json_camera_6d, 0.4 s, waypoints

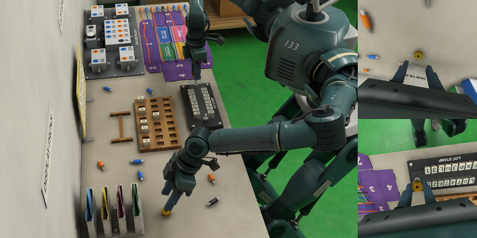R 60 -161 1810, 1 78 62, 25 60 -76, 26. L -30 214 1369, -39 75 53, 14 62 -77, 46. Base. Camera 1083, -2 -78 -62
{"right": {"position": [0.060, -0.161, 1.810], "rotation": [0.969, -0.162, 0.184, 0.245, 0.601, -0.761], "gripper": 0.026}, "left": {"position": [-0.030, 0.214, 1.369], "rotation": [0.911, 0.227, 0.345, 0.139, 0.618, -0.774], "gripper": 0.046}, "base": [0.000, 0.000, 0.000]}

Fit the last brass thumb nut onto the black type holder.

{"right": {"position": [0.060, -0.161, 1.810], "rotation": [0.969, -0.162, 0.184, 0.245, 0.601, -0.761], "gripper": 0.000}, "left": {"position": [-0.030, 0.251, 1.399], "rotation": [0.911, 0.226, 0.344, 0.139, 0.618, -0.774], "gripper": 0.046}, "base": [0.000, 0.000, 0.000]}
